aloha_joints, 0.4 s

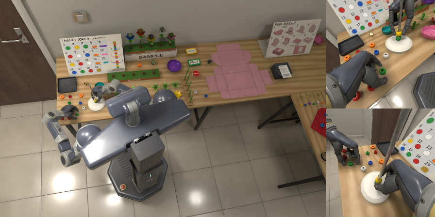R joints 6 25 -43 79 32 -57 16, 488 83 63, -18 38 -91, 91 42 0, 10, tips 16 27 125, 16 61 126, 6 44 68, -10 41 61, -21 41 54. L joints 66 35 -67 68 75 -73 -42, 465 245 15, -25 -34 -91, -82 57 0, 24, tips 15 -19 124, 15 -74 126, 7 -44 74, -10 -40 66, -21 -39 59. Torso joints 591. Base. Camera -352 165 1685, 31 -27 -91, -50 -86 8
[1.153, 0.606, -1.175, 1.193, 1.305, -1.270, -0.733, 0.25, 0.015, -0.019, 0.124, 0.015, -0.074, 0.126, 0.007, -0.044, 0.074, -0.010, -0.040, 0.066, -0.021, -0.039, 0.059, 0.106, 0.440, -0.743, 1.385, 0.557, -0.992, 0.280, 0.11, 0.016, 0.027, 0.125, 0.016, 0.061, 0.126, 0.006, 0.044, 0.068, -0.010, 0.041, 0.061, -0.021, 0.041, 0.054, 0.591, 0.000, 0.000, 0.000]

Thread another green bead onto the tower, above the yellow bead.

[1.152, 0.604, -1.176, 1.189, 1.304, -1.268, -0.737, 0.18, 0.015, -0.024, 0.124, 0.015, -0.067, 0.125, 0.007, -0.044, 0.074, -0.010, -0.040, 0.066, -0.021, -0.039, 0.059, 0.104, 0.438, -0.743, 1.385, 0.552, -0.989, 0.283, 0.00, 0.016, 0.030, 0.124, 0.016, 0.058, 0.125, 0.006, 0.044, 0.069, -0.010, 0.041, 0.060, -0.021, 0.041, 0.054, 0.591, 0.000, 0.000, 0.000]
